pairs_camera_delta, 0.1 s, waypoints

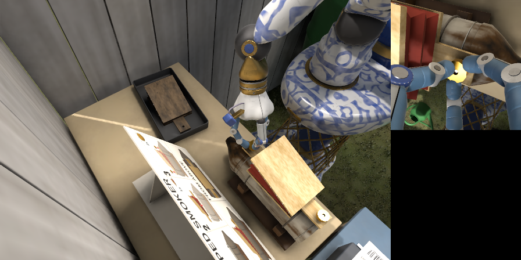R 149 35 649, 13 84 53, -26 -49 83, 15, tips 0 -10 143, 15 8 145, -17 7 146. Base. Camera 719, -1 -55 -83

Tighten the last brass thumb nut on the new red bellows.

position x=+0 y=+1 z=-1 rotation rx=+3.1 ry=+18.9 rz=+27.7 grip=-15 thumb thumb_x=+0 thumb_y=+13 thumb_z=-8 index index_x=-21 index_y=-12 index_z=-13 middle middle_x=+25 middle_y=-11 middle_z=-15 | base forward=+0 left=-1 turn_left=+0.0
